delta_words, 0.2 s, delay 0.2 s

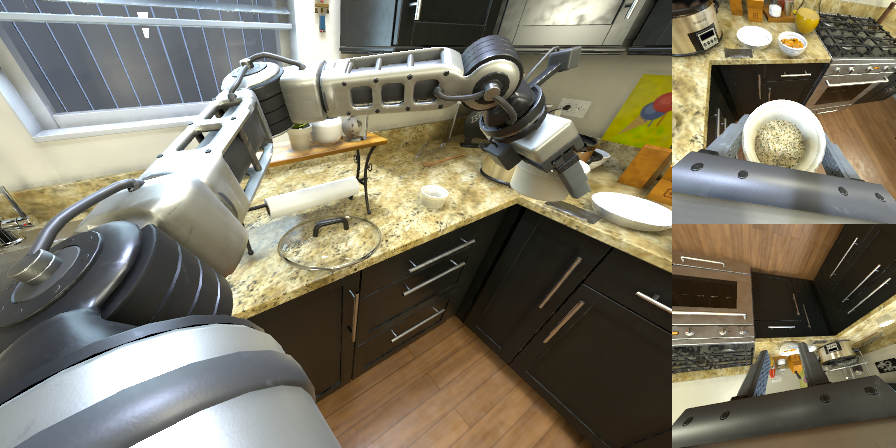R 485 155 -140, 42 71 57, -81 0 59, 40. L 334 159 352, 76 64 9, 11 1 -99, 86. Base. Head 52 36. Camera 439, 0 59 81, 100 0 0

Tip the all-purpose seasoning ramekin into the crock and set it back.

R right 1 down 1 away 1 tipaway 0 L right 1 away 1 tipaway 0 close 14 B563499484
